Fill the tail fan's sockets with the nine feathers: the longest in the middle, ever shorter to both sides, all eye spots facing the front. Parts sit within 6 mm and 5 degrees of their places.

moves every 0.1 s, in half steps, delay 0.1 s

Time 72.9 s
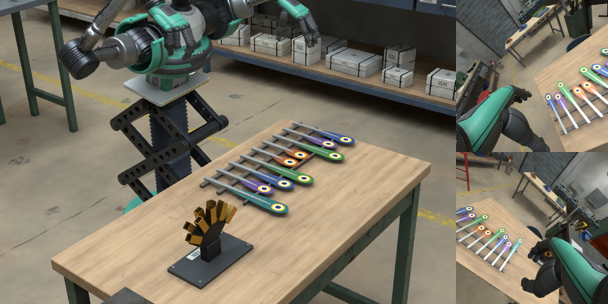C528 R461654682500600499583500444041t515519624i524575625m506575625r490540567l479539560e383667708 L542673756500600500418500557096t515512623i521394624m504394625r487393622l472396602e545655848

B485454563
B484452566
B483450569
B483448570
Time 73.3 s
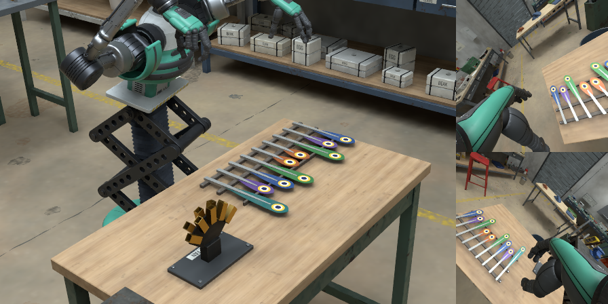C528 R471654677500600499592500460041t515519624i524575625m506575625r490540567l479539560e391667687 L537673765500600500408500540096t515512623i521394624m504394625r487393622l472396602e523655855

B483447571
B483447572
B483447572
B483447572
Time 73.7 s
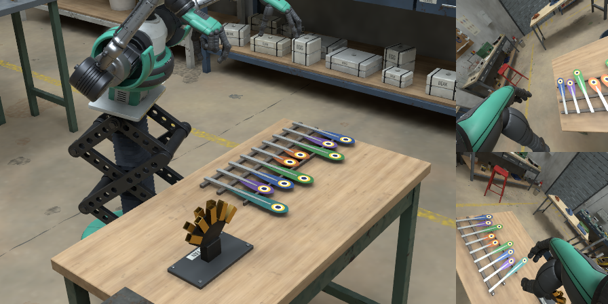C528 R484654673500600499598500480041t515519624i524575625m506575625r490540567l479539560e403667667 L530673773500600500402500520096t515512623i521394624m504394625r487393622l472396602e497655859

B483448570
B484450569
B484451566
B485453563
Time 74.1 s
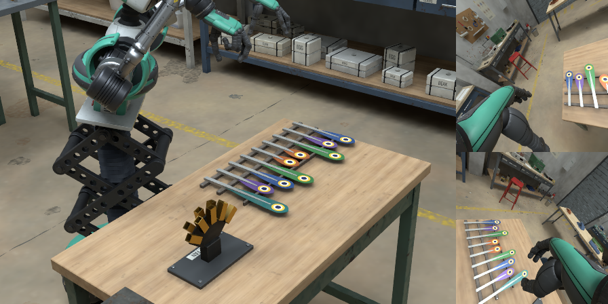C528 R496654672500600499600500500041t515519624i524575625m506575625r490540567l479539560e418667650 L522673779500600500400500501096t515512623i521394624m504394625r487393622l472396602e473655857

B485456560
B486460556
B487463551
B489466546
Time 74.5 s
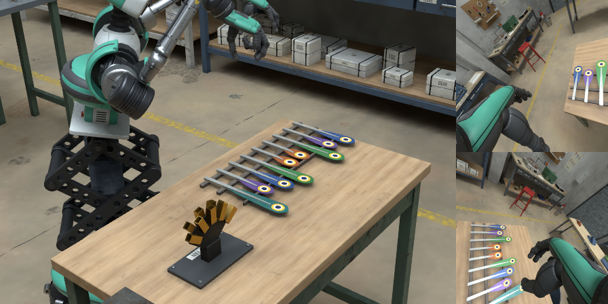C528 R507654674501600500599500516041t515519624i524575625m506575625r490540567l479539560e433667639 L514673783500600500401500484096t515512623i521394624m504394625r487393622l472396602e453655852

B490470541
B491474536
B492479529
B493483523
